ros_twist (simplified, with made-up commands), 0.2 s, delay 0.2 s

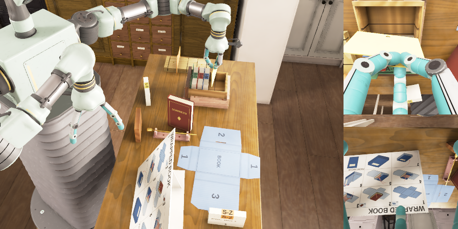R 377 -59 349, 0 0 -100, 0 100 0, 142, tips 0 -82 147, 71 41 147, -71 41 147. L 417 572 198, 0 0 -100, 86 -50 0, 0, tips 0 6 147, 6 -4 146, -8 -6 147. Base. Camera 985 -456 1098, -43 55 -72, 79 61 0

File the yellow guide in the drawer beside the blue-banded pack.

right_twist: {linear: {x: 0.000, y: 0.000, z: 0.000}, angular: {x: 0.00, y: 0.00, z: 0.00}}
right_gripper: {position: 0.142}
right_thumb: {thumb_x: 0.000, thumb_y: 0.000, thumb_z: 0.000}
right_index: {index_x: 0.000, index_y: 0.000, index_z: 0.000}
right_middle: {middle_x: 0.000, middle_y: 0.000, middle_z: 0.000}
left_twist: {linear: {x: -0.014, y: -0.010, z: -0.014}, angular: {x: -0.04, y: 0.06, z: 0.15}}
left_gripper: {position: 0.001}
left_thumb: {thumb_x: 0.000, thumb_y: 0.000, thumb_z: 0.000}
left_index: {index_x: 0.000, index_y: 0.000, index_z: 0.000}
left_middle: {middle_x: 0.000, middle_y: 0.000, middle_z: 0.000}
cmd_vel: {linear: {x: 0.000, y: 0.000}, angular: {z: 0.00}}
